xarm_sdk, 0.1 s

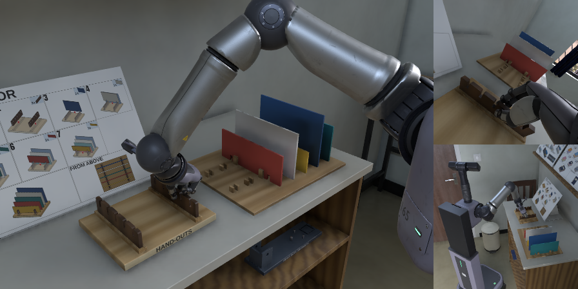R 488 -284 51, 25 -23 -94, -69 -72 -1, 3, tips 13 30 104, 20 46 105, 5 46 105, -8 32 49. Base. Camera 365 437 524, 5 -90 -44, -100 -5 0
arm.set_servo_cartesian([487.5, -284.4, 51.1, -179.6, -20.1, -44.0])
arm.set_gripper_position(28)
arm.move_thumb(12.7, 30.3, 104.1)
arm.move_index(20.0, 45.5, 104.9)
arm.move_middle(4.9, 45.5, 104.8)
arm.move_ring(-8.2, 31.7, 48.7)
base.move(0.0, 0.0, 0.0)

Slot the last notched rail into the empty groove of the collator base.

arm.set_servo_cartesian([486.7, -284.0, 51.3, -179.6, -19.9, -44.0])
arm.set_gripper_position(0)
arm.move_thumb(12.6, 34.3, 102.6)
arm.move_index(19.5, 42.5, 103.9)
arm.move_middle(4.9, 42.6, 103.8)
arm.move_ring(-8.3, 31.6, 48.7)
